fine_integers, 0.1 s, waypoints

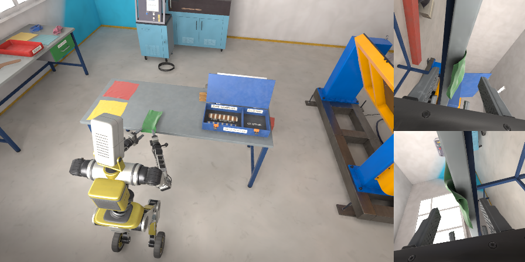R 614 -40 1, 90 43 -3, -4 0 -100, 67. L 618 64 1, 87 -49 -3, 3 0 100, 67. Base. Camera -580 -524 1386, 68 6 -73, 12 -99 2
61438,-3985,142,-14037,9085,-8548,6672,61850,6386,131,14231,8542,8068,6710,0,0,0

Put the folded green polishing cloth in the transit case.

63275,-3909,245,-14080,9190,-8463,6523,63772,6111,233,14240,8579,8020,6710,57,-8,-2
